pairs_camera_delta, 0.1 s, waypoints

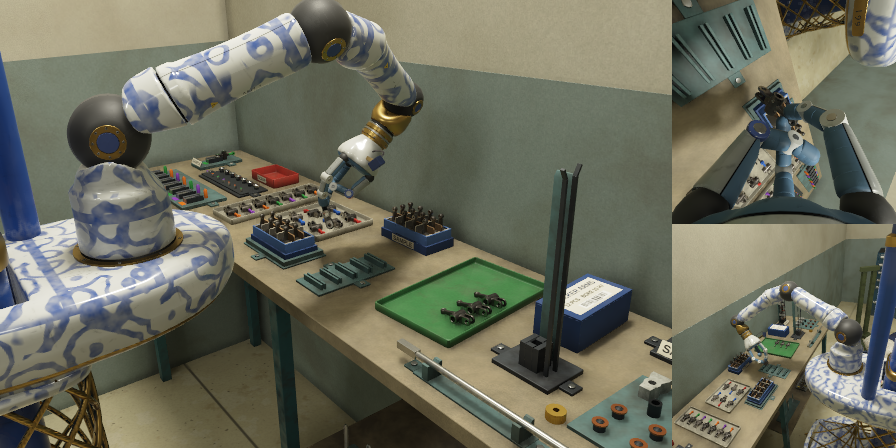R -19 -42 1228, -60 80 5, -79 -60 15, 15, tips 0 28 100, 8 4 143, -8 4 143. Base. Camera 539, -4 -93 -37

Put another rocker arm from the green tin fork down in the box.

position x=-12 y=-11 z=+9 rotation rx=+4.9 ry=-10.9 rz=+0.6 grip=-15 thumb thumb_x=+0 thumb_y=+0 thumb_z=+0 index index_x=-11 index_y=-1 index_z=-6 middle middle_x=+10 middle_y=-2 middle_z=-5 | base forward=+0 left=+1 turn_left=+0.0
